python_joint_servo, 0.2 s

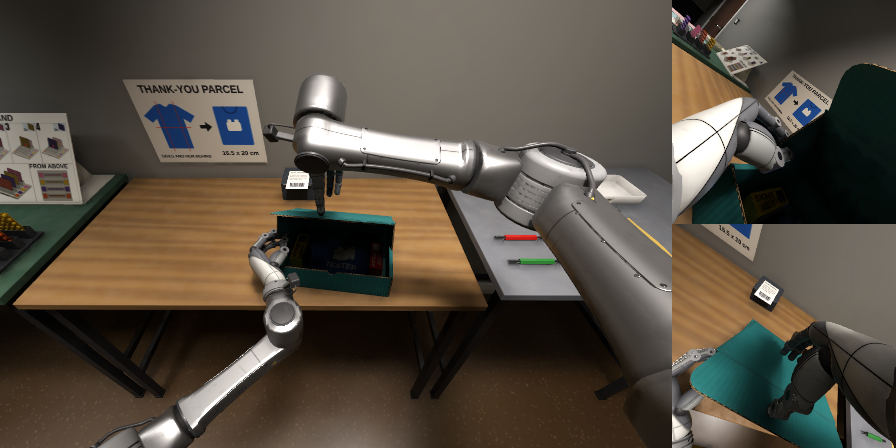R joints 81 29 -64 101 61 -99 90, 647 30 1059, -21 3 -98, 97 -12 -21, 78, tips 11 4 134, 25 98 136, 7 98 136, -12 99 131. L joints 15 19 -43 93 -70 -65 172, 661 139 930, 95 -31 -6, -32 -94 -16, 0, tips 18 -45 133, 24 -59 135, 6 -58 134, -11 -52 129. Torso joints 738. Base. Head 0 42. Camera 139 0 1443, 74 0 -67, 0 -100 0
right.servo_j([1.406, 0.505, -1.118, 1.771, 1.060, -1.727, 1.573])
right.gripper.move(0.078)
right.move_thumb(0.011, 0.004, 0.134)
right.move_index(0.025, 0.098, 0.136)
right.move_middle(0.007, 0.098, 0.136)
right.move_ring(-0.012, 0.099, 0.131)
left.servo_j([0.254, 0.325, -0.759, 1.623, -1.215, -1.127, 3.000])
left.gripper.move(0.000)
left.move_thumb(0.018, -0.045, 0.133)
left.move_index(0.024, -0.059, 0.135)
left.move_middle(0.006, -0.058, 0.134)
left.move_ring(-0.011, -0.052, 0.129)
torso.move(0.738)
base.move(0.000, 0.000, 0.000)
head.move(-0.002, 0.732)

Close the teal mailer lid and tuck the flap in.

right.servo_j([1.397, 0.503, -1.124, 1.774, 1.050, -1.721, 1.576])
right.move_thumb(0.011, 0.005, 0.134)
right.move_index(0.025, 0.097, 0.135)
left.servo_j([0.253, 0.327, -0.759, 1.623, -1.214, -1.125, 3.000])
left.move_thumb(0.016, -0.075, 0.118)
left.move_index(0.021, -0.039, 0.125)
left.move_middle(0.006, -0.054, 0.133)
